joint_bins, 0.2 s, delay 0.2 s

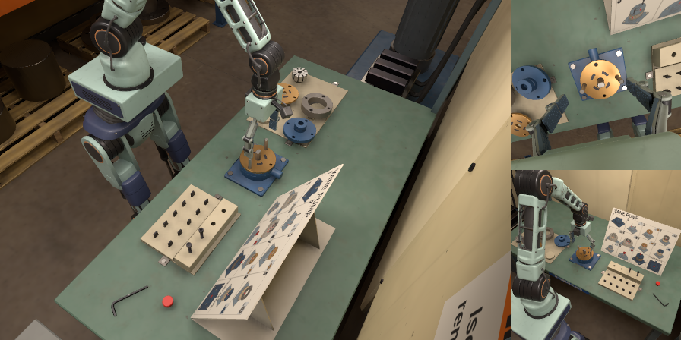R joints -17 28 -11 115 8 38 2, 467 58 120, 1 0 -100, -2 -100 0, 125. Torso joints 440. Base. Camera 809 -616 924, -29 55 -78, 86 51 4

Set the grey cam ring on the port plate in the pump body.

113 134 130 115 127 136 149 231 128 128 128 128
